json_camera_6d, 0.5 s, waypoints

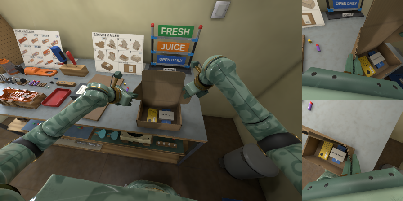R 177 -24 527, -17 36 92, 87 -39 31, 2. L -84 -28 545, 50 -5 86, 75 51 -41, 2. Base. Head 8 50. Camera 1336, 0 -64 -77
{"right": {"position": [0.177, -0.024, 0.527], "rotation": [-0.470, -0.849, 0.243, 0.867, -0.391, 0.311], "gripper": 0.002}, "left": {"position": [-0.084, -0.028, 0.545], "rotation": [0.423, -0.857, -0.296, 0.754, 0.513, -0.410], "gripper": 0.002}, "base": [0.000, 0.000, 0.000], "head": [0.140, 0.874]}

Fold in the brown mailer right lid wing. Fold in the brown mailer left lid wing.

{"right": {"position": [0.161, -0.017, 0.523], "rotation": [-0.038, -0.955, 0.295, 0.999, -0.034, 0.018], "gripper": 0.000}, "left": {"position": [-0.060, -0.013, 0.541], "rotation": [0.161, -0.961, -0.226, 0.968, 0.199, -0.155], "gripper": 0.000}, "base": [0.000, 0.000, 0.000], "head": [0.141, 0.874]}
